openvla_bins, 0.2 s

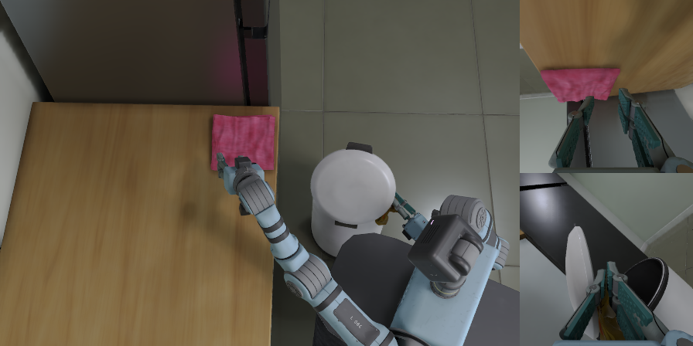R 416 78 2305, -64 -75 18, 44 -16 88, 1. L -68 -25 1762, -27 -33 91, -96 11 -24, 40. Camera 2555, -4 -45 -89

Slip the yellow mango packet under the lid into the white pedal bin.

126 132 121 143 130 127 0 128 128 128 128 128 128 85
